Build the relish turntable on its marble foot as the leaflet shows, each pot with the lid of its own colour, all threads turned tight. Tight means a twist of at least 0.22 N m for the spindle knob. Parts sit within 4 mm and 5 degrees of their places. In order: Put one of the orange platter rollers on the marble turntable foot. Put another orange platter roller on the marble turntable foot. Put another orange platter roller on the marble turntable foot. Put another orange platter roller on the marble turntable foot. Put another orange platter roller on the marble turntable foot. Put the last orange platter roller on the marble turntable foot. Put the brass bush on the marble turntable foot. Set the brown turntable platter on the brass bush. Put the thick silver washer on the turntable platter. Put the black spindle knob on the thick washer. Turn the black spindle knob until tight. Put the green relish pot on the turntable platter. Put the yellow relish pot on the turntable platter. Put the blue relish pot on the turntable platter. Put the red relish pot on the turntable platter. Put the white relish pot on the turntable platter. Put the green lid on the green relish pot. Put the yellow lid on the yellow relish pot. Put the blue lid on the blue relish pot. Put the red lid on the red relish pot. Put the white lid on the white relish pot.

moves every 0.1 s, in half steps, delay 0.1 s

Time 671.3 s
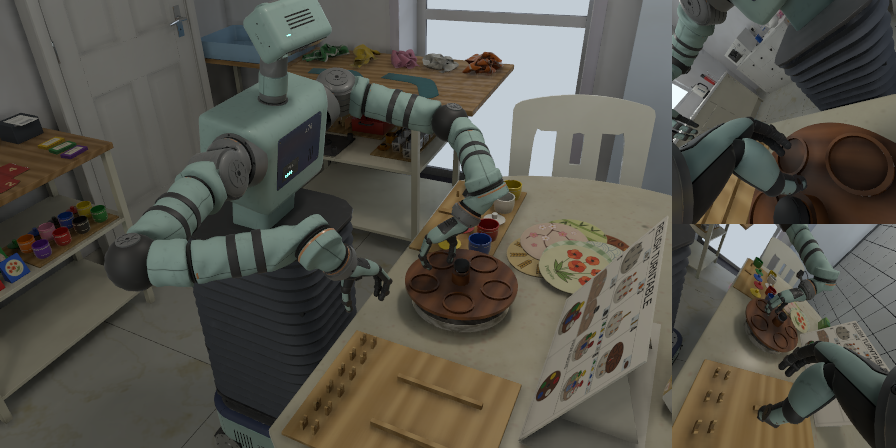C532 R502676458500600500586500550052t513507605i520572605m505572605e410632438 L546697513500600500594500533038t512486605i520435605m505435606e562645587

L499498502497404500500
L499498502499404502500
L499498504499404502500
L499498504498406499500
L498496503498406499500
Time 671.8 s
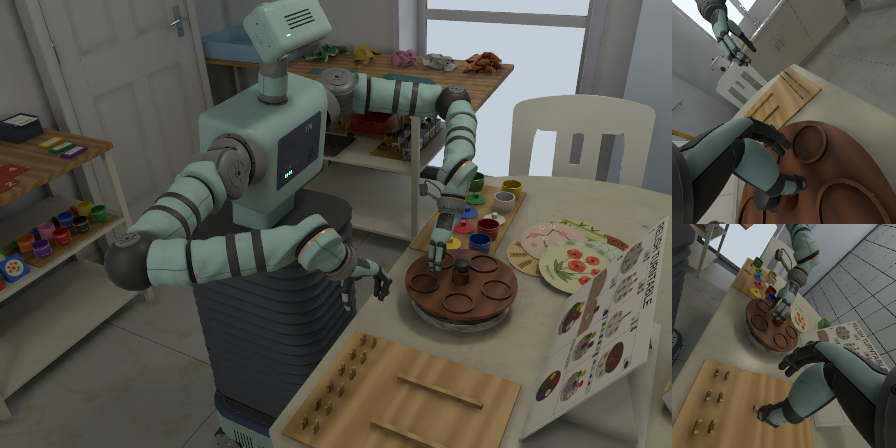C532 R502676458500600500586500550052t513507605i520572605m505572605e410632438 L546697513501600500531500595038t512486605i520435605m505435606e567639604

L497496500497404500500
L500496500497404500500
L502496501498406499500
L502496501500420497500
L500496500500438497500
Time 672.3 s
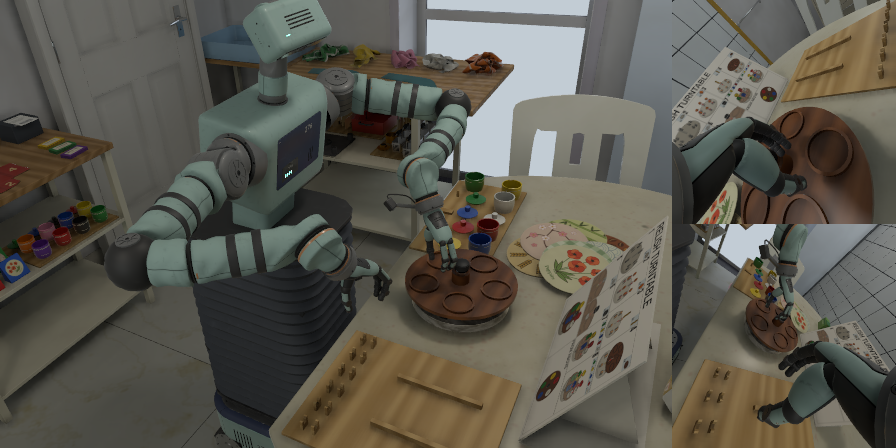C532 R502676458500600500586500550052t513507605i520572605m505572605e411632438 L546697513501600499446501584038t512486605i520435605m505435606e566640600

L500496503501464498500
hold
hold
hold
L502498504500502500500t500493500i500505500m500506500
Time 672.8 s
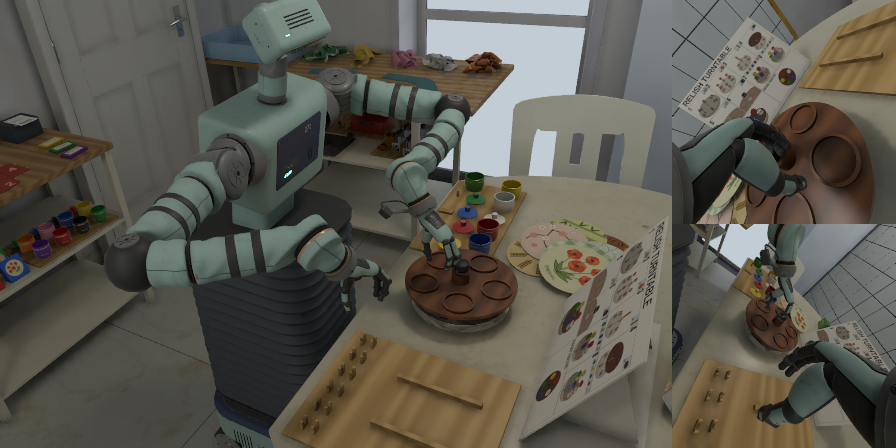C532 R502676458500600500586500550052t513507605i520572605m505572605e411632438 L545696513501600500429501571038t512486605i520435605m506435606e565641594

L500498503500504500500
L500498503500504500500t500493500i500505500m500506500
L500498503500508500500t500494500i500505500m500506500
L498498503500528500500t500495500i500505500m500506500
L498498503500546500500t500495500i500505500m500506500
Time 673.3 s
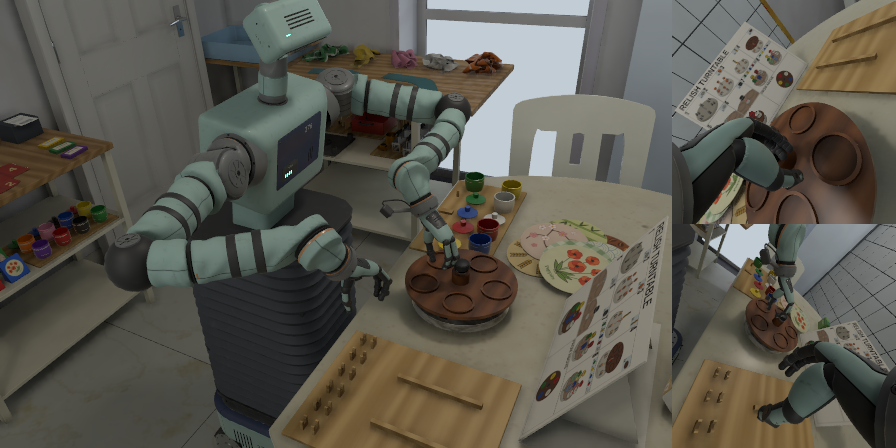C532 R502676458500600500586500550052t513507605i520572605m505572605e411632438 L546697513501600500435501576022t513477605i520442605m506444606e565641595

L500498503500544500500t500494500i500505500m500506500
L500496503500536500500t500494500i500505500m500506500
L499496502499532502500t500494500i500505500m500506500
L499496502499530502500t500494500i500505500m500506500
L500498503500530500500t500494500i500505500m500506500e502488511
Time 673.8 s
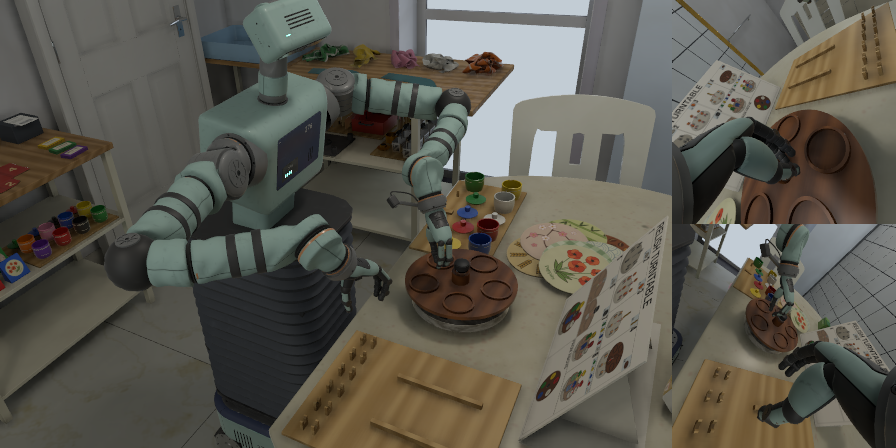C532 R502676458500600500586500550052t513507605i520572605m505572605e411632438 L546697513501600499467501594005t513469605i520450606m506453606e567641602

L500498503500536500500t500495499i500506499
L498498503502558501500i500506500
L499498504502582501500t500495498i500501499m499503498
L502496501500592500500t501486495i499505498m499507496
L503496500497594500500t500493498i499501499m499504498
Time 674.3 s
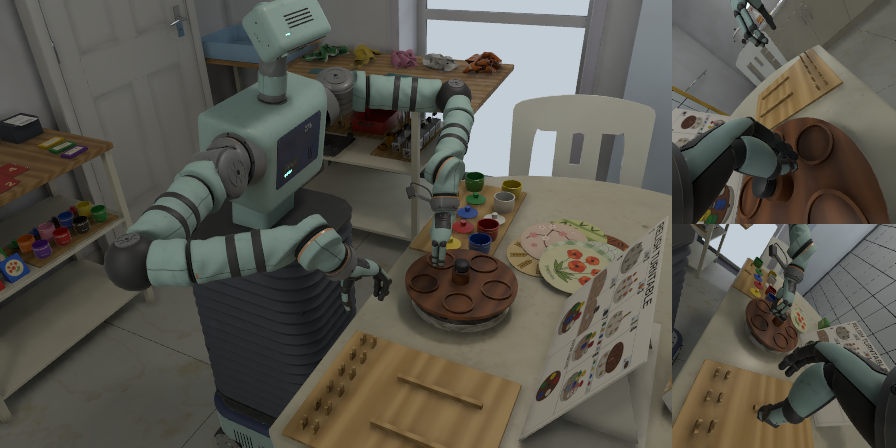C532 R502676458500600500586500550052t513507605i520572605m505572605e411632438 L546697513501600500522500598000t513464604i520456605m505457606e567636605

L500496500499594502500t500496499m500503499
L496496502500596500500i500501499
L496496502500596500500
L496496502499596502500
L496496502500594500500
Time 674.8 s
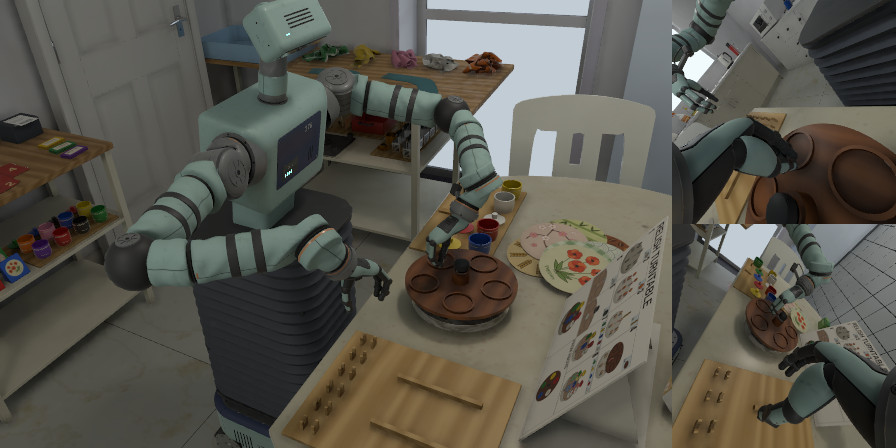C532 R502676458500600500586500550052t513507605i520572605m505572605e410632438 L546697512499600499590501543000t513463605i520455605m506458606e564643594

L498498503501594498500
L498498503501596498500m499502499
L498496503501592498500i499501500
L498496503501578498500
L499496504500560497500
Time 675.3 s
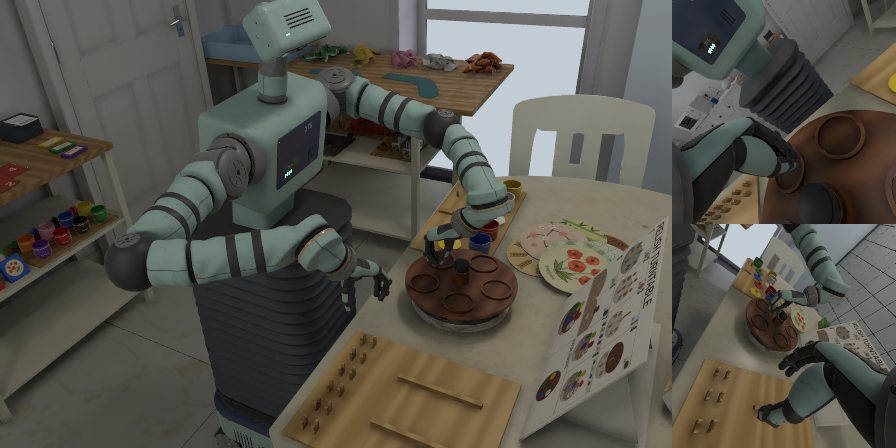C532 R502676457500600500586500550052t513507605i520572605m505572605e411632438 L545697512497600499591502458000t513463604i520455605m505458606e555642572

L500496503501534496500
hold
L499498504
L499498504500500500500
hold
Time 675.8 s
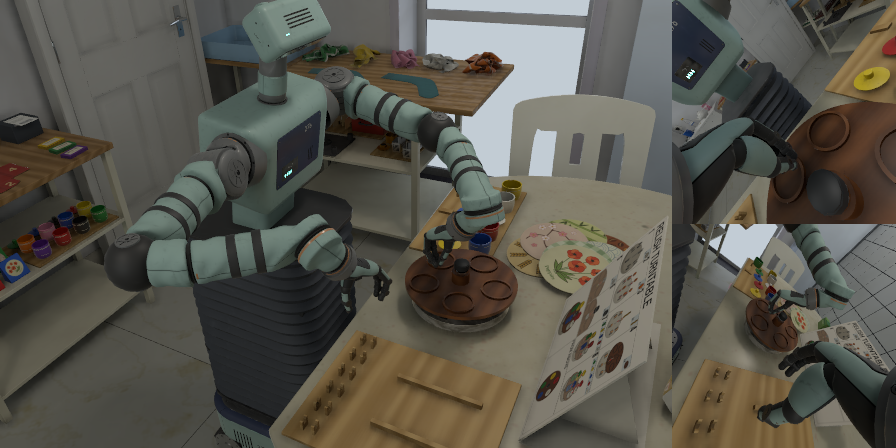C532 R502676458500600500586500550052t513507605i520572605m505572605e411632438 L546697512498600500580501440000t513463604i520455605m505457606e551641566

hold
hold
Lt500503500i501496500m501497500
Lt499515501i501490501m500490500
Lt500518500i501483500m500480500
Lt500520500i500485500m500484500
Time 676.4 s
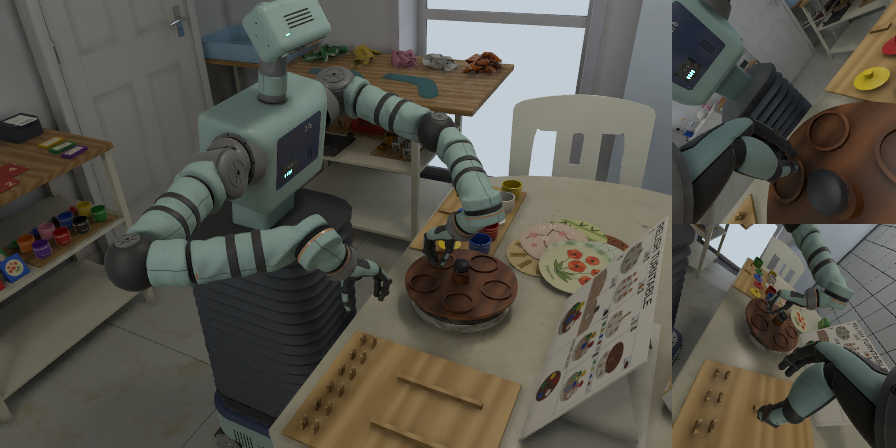C532 R502676458500600500586500550052t513507605i520572605m505572605e411632438 L546697512498600500580502440008t513470605i520448606m505451606e551641566

Li499490499m500487499
hold
Li500498500
Lm500499500
hold
hold
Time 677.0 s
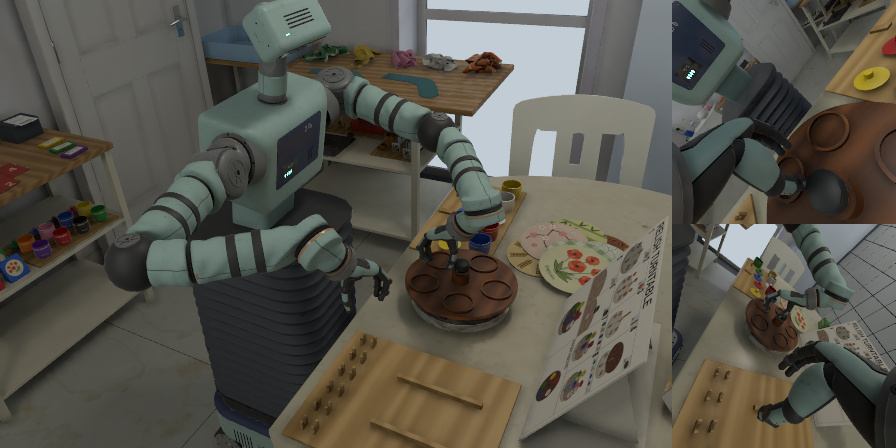C532 R502676458500600500586500550052t513507605i520572605m505572605e411632438 L546697512498600500580502440039t513487605i520435605m505435605e551641566

hold
L498496503500476500500
L498496503500448500500
L499498504500428500500
L499498504500412500500
L499498504498406499500
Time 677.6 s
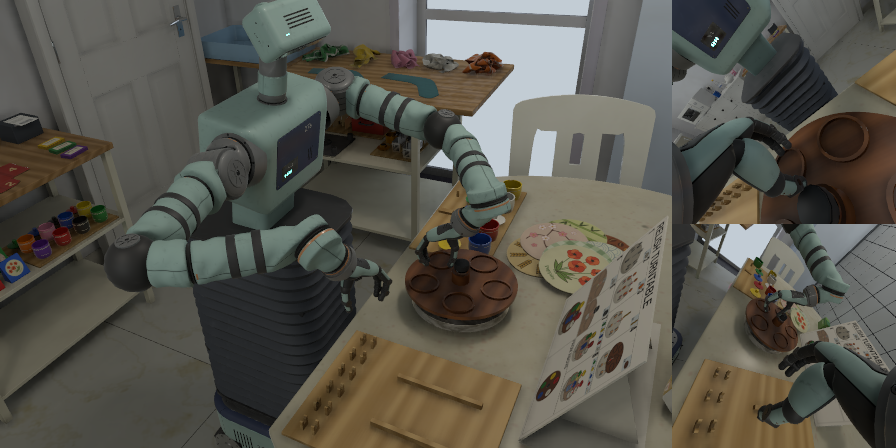C532 R502676458500600500586500550052t513507605i520572605m505572605e411632438 L545697512499600500598501479039t513486605i520435605m505435605e555643573

L499498504497404500500
L499496502497404500500e530504584
L499498502499404502500
L498498503499404502500
L498496503498404499500
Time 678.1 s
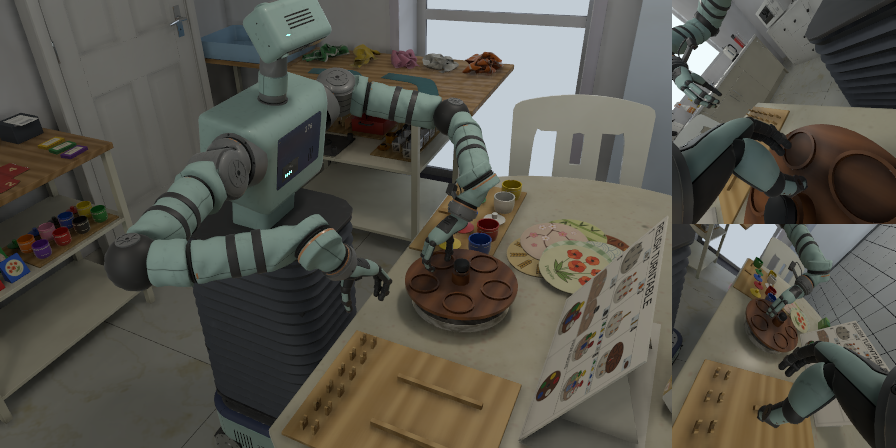C532 R502676458500600500586500550052t513507605i520572605m505572605e410632438 L546697512500600499576500565039t513486605i520435605m505435605e565645596

L500496503498404499500
L498498503497406500500
L496498505499406502500
L499496502499404502500
L500496500498404499500
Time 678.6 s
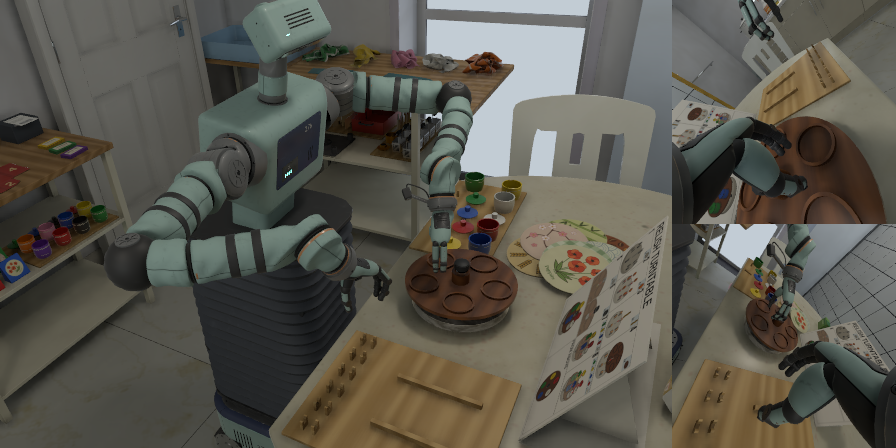C532 R502676458500600500586500550052t513507605i520572605m505572605e411632438 L545697513501600500496500600039t513486605i520435605m505435605e567637605

L500496500497406498500
L500496500497418498500
L502496501500438497500
L500496503501466498500
hold
